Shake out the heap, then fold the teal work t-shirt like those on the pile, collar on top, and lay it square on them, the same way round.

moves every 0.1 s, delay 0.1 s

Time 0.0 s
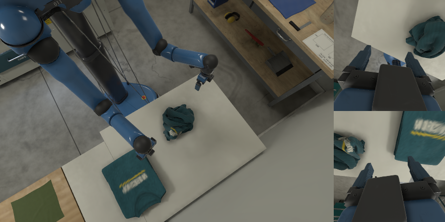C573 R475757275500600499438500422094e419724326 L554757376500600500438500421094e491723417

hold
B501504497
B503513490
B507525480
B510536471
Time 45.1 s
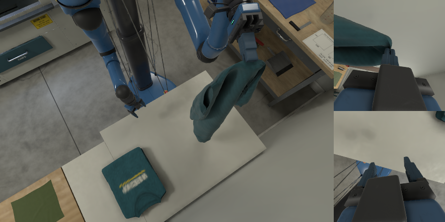C573 R460776335529594485448502415075e413734418 L553601313503509400500400491003e549675376

R509487482496494492500 L499502495500514500500
R510486483496493492500 L499502495499514500500
R510485483495493492500 L499503495499515500500
R511485484495493492500 L499503495500515500500
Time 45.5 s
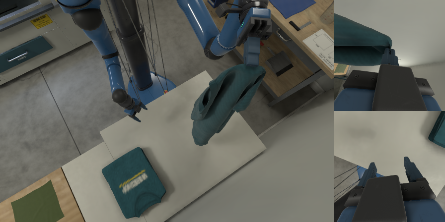C573 R464770328542589482457502410075e417735413 L553602311481509402498400492003e557676380

R512484484496493492500 L500503495500514500500
R512483485496494493500 L500503495500514500500
R512483486496494493500 L499503495500514500500
R513483486497493492500 L498503496499514500500
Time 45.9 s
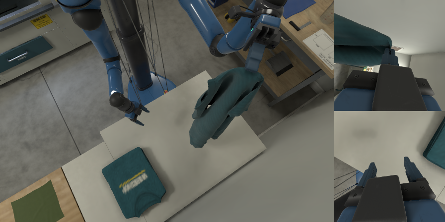C573 R470763321554582482467501406075e419736406 L553604308460509409496400492003e562674383

R513482487497492491500 L498503496499514500500
R514480488498491491500 L499503495499513500500
R514479488499490491500 L499503495500512500500
R515477488500489490500 L498503494500513500500
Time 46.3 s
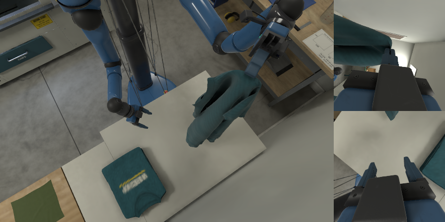C573 R475756316565575487478501402075e421737399 L552605306445508417495400493003e564672383

R515475489500489490500 L498503494500513500500
R515474489500489491500 L498504493500512500500
R515474489500489491500 L497504493500512500500
R515473489499490491500 L497505494500513500500
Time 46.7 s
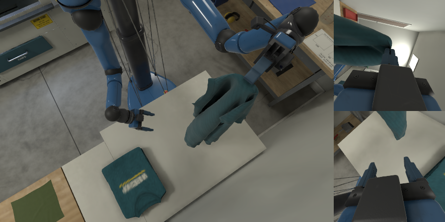C573 R482745310576564499496503400075e424736386 L552607303429509430494400494003e565667383

R514473490499490491500 L497505495500513500500
R514474491500489491500 L497505496500512500500
R513476492500489490500 L497506497500512500500
R513477492500490490500 L497508499500512500500
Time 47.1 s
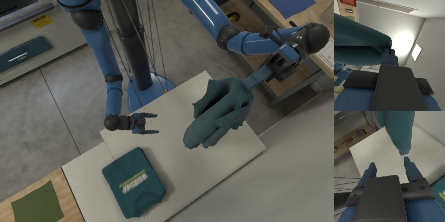C573 R489732306585551513515501401075e426733370 L550610301416509447493400495003e565658380

R513477493500490491500 L497511500500510500500
R518475496501490491500 L498523500500506500500
R523473500502491490500 L499534500
R520479502502494492500 L500532501
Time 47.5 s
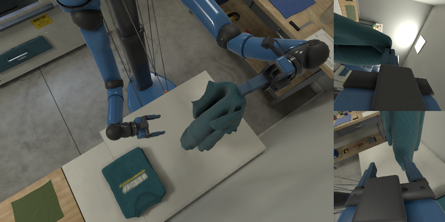C573 R497721303588538527530500404075e430729360 L549620300411509456492400496003e564661380

R514487503502496495500 L500523501
R506493503 L499512501
hold
L498499501
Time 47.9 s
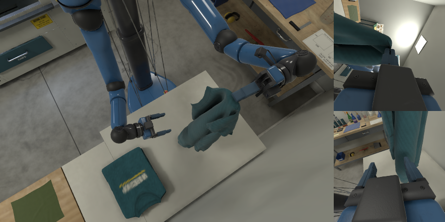C573 R501718304589534531533500406075e431728358 L550627300411509456492400496003e564666381

L499499501
hold
hold
hold
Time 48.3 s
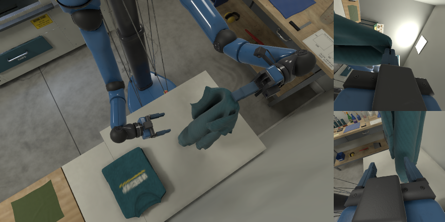C573 R501718304589534531533500406075e431728358 L549627300411509456492400496003e564666381

L501499500
hold
hold
hold
